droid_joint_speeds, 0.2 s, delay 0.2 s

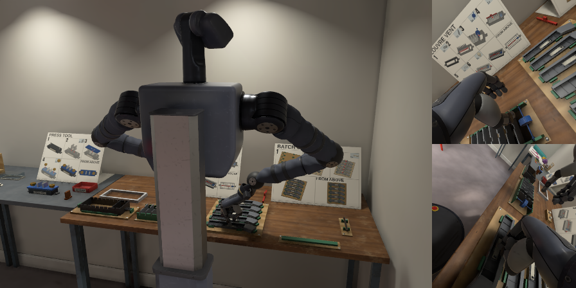R joints 49 41 -103 107 57 -29 -18, 311 -49 29, 0 1 -100, 1 100 1, 0, tips 21 44 80, 18 44 123, 6 44 74, -10 40 67, -22 39 60. L joints 52 50 -101 130 7 -77 94, 379 150 123, 1 0 -100, -100 4 -1, 44, tips 15 -18 124, 21 -76 125, 4 -76 125, -13 -77 122, -28 -79 109. Torso joints 841. Base. Camera -929 -317 705, 94 24 -25, 25 -97 -2

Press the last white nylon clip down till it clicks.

[0.04, 0.03, 0.02, 0.08, 0.02, -0.05, 0.02, 1.00, 0.000, 0.000, 0.000, 0.001, -0.010, -0.003, 0.000, 0.000, 0.000, 0.000, 0.000, 0.000, 0.000, 0.000, 0.000, 0.00, 0.00, 0.00, -0.02, 0.01, 0.01, 0.00, 0.54, 0.000, 0.000, 0.000, 0.000, 0.000, 0.000, 0.000, 0.000, 0.000, 0.000, 0.000, 0.000, 0.000, 0.000, 0.000, 0.001, 0.000, 0.000, 0.00]
